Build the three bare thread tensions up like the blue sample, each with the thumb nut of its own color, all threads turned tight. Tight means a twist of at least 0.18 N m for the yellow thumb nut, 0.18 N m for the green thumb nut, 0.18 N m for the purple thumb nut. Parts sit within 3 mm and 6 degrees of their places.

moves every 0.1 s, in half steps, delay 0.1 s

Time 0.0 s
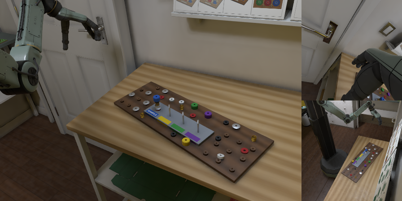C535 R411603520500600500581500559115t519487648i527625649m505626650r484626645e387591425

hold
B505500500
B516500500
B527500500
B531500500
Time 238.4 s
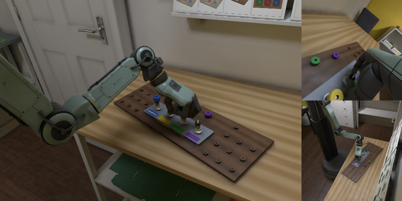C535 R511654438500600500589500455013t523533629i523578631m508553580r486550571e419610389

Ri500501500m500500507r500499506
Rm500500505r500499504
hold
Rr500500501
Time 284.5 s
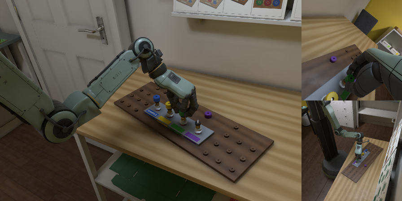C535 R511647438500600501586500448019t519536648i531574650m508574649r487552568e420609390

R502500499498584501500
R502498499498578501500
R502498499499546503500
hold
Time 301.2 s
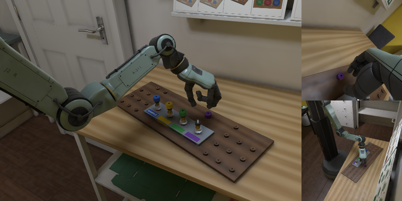C535 R530647447499600499599501488036t519529649i531583650m508584650r487548580e433603395

R522532507503476498500
R508516502
R500506500501498497500
hold
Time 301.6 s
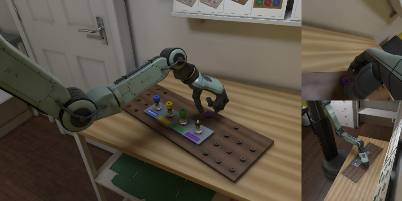C535 R536655449499600500600501509036t519529649i531583650m508584650r487548580e435603393

R500500500500500500500
hold
R500502500
R498508501
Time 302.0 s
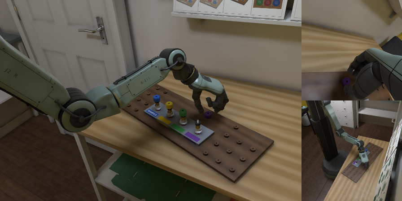C535 R536655449500600500600500509036t519529649i531583650m508584650r487548580e435603393

R498516501
R500522500
R500522500500498500500
R500516500
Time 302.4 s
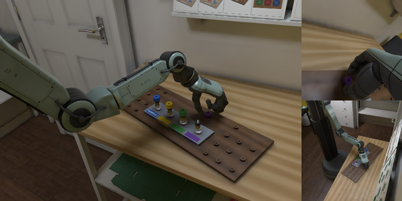C535 R535658449500600500600500509036t519529649i531583650m508584650r487548580e435603393

R500512500
hold
hold
Rt500502500i500498500m500498500
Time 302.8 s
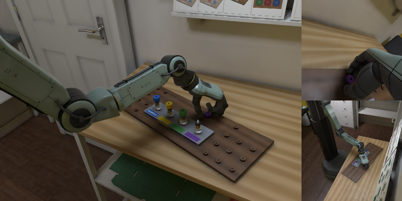C535 R535661449500600500600500510035t519529649i531583650m508584650r487548580e435603393

Rt500506500i500494500m500495500
hold
Rt500505500i500494500m500495500
Rt500505500i500494500m500495500
Rt500505500i500494500m500495500
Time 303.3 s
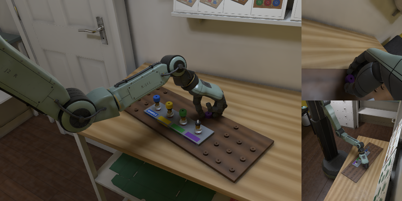C535 R535661449500600500600500510024t519534649i531577650m508578650r487548580e435603393

Rt500500499i500499500m500495500
Rt501506498i499497499m500498499
Rt501514496i498493497m500496497r500501497
Rt502517496m500495497r500500496
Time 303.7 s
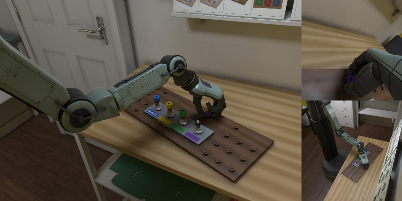C535 R535661449500600500600500510021t519534649i531574650m508575650r487548580e435603393

Rt502515496i499493498
Rr500500497
Ri499492498m500494498r500500497
Rt502514496r500500497
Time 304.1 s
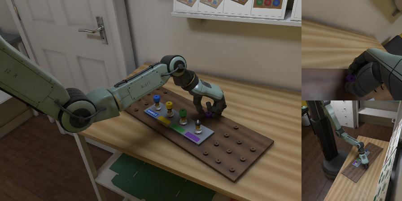C535 R535661449500600500600500510019t519537648i531574650m508575649r487548575e435603393

Rt502515496r500501497
Ri498491497m500493497r500501497
R500496500t502516496r500501497
R500490500r500501497
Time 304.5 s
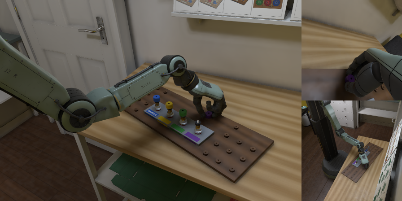C535 R535661449500600500600500510019t519537648i531574650m508575650r487549571e435603393

R500478500
R499468498500496500500t502517495m499493497r500501498
R497456495500486500500r500502499
R495448489501474502500
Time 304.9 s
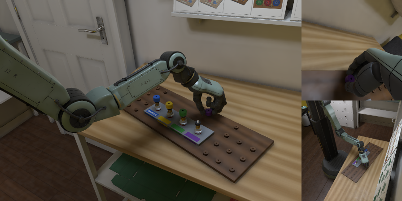C535 R535656449500600500599500511019t519537649i531574650m508575649r487550568e435603393

R492444481501458502500t503519494i498490497m500492497
R490444478500446500500
R487454477500442500500
R487464477501440502500
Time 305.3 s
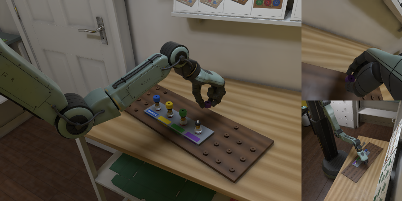C535 R534644446500600500592500539018t519537648i531574650m508575649r487552567e434605388

R488474474501436502500
R488482474501434502500
R487490473501432502500
R487496473501432502500
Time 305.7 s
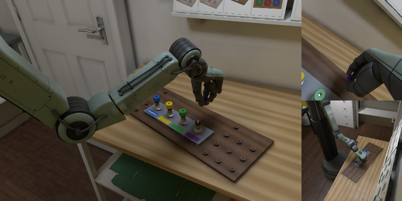C535 R530638440500600500559500581018t519537648i531574650m508575649r487552567e440603382

R487500473501434502500
R487500473499434503500
R488500474498432501500
R486500476501432502500
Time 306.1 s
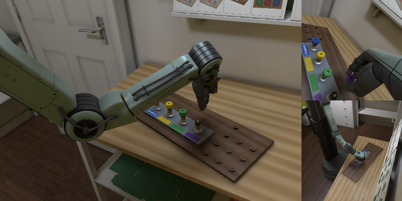C535 R527638434500600500518500598018t519537648i531574650m508575649r487552567e446600380

R485500474501432502500
R487500473499434503500
R486500476499438503500
R488500479498444501500
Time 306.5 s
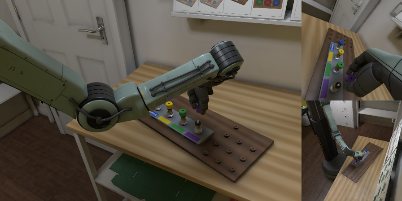C535 R524638428500600501462500593018t519537648i531574650m508575649r487552567e459591381

R492500484498458501500
R493498490499474503500
R497502495498488501500
R499506498
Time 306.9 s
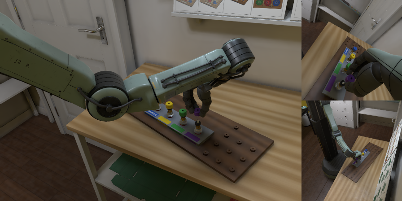C535 R522638425499600500438499579018t519537648i531574650m508575649r487552567e463587383

R500506500500500500500
hold
hold
R499508498
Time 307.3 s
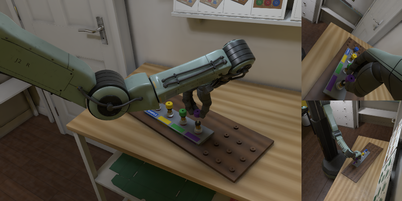C535 R522639425500600500438500578018t519537648i531574650m508575649r487552567e463587383

R497516499
R497520499
R500520500
R500518500
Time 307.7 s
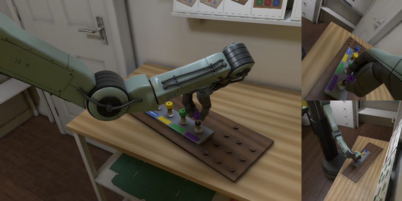C535 R522642425500600500438500578018t519537648i531574650m508575649r487552567e462588383

R500512500
R500510500
R500510500
hold
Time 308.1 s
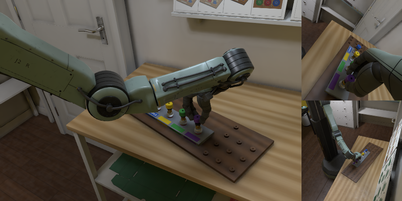C535 R522645425499600500438500578018t519537648i531574650m508575649r487552567e462588383

hold
R498502501499534498500
R498502501499570498500
R497500499502584499500
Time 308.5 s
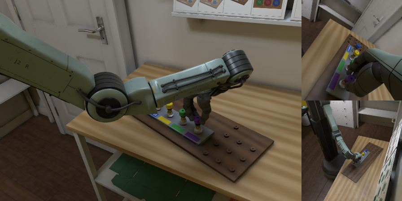C535 R522646425500600500446500584018t519537648i531574650m508575649r487552567e460590381

R500502500502586499500
R500502500500588500500
R500500500500584500500
R498502501500580500500
